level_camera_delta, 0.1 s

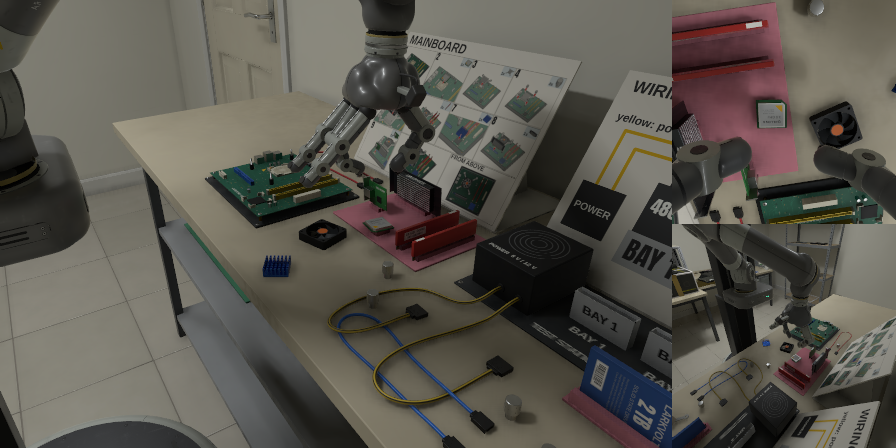R 57 313 758, -5 100 -2, -93 -6 -36, 45, tips 0 -36 161, 30 123 158, 0 32 160, -30 123 158. Camera 434, -1 47 88, 100 2 0

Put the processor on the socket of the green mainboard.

R505508510500496499503t500497503i500501499m500499500r500501499
